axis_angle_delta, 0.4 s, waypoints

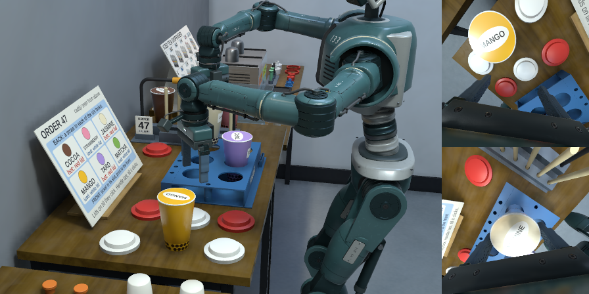R 483 7 197, -1 0 -100, -71 -71 1, 90. L 436 419 165, -1 1 -100, 58 -82 -1, 99. Base. Camera 136 1721 769, 16 -91 -38, -98 -18 1

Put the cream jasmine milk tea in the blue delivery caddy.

right position: 0.1 -0.1 -3.4; gripper: 8.7
left position: 0.0 0.0 0.0
base: 0.0 0.0 0.0
